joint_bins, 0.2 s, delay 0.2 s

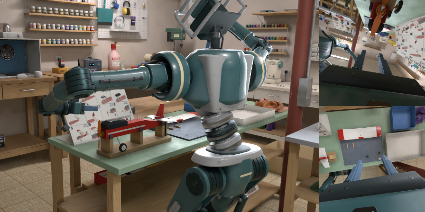R joints 121 61 -82 84 -91 110 5, 484 -413 460, 34 -8 -94, 25 -95 17, 56. L joints 66 90 -89 90 -5 77 -107, 380 359 225, 18 -97 -17, 98 20 -8, 35. Torso joints 392. Base. Camera -919 940 517, 80 -57 -19, -58 -81 2

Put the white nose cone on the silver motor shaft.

128 128 128 128 128 128 128 130 133 115 140 152 85 101 188 94 128 128 128 128
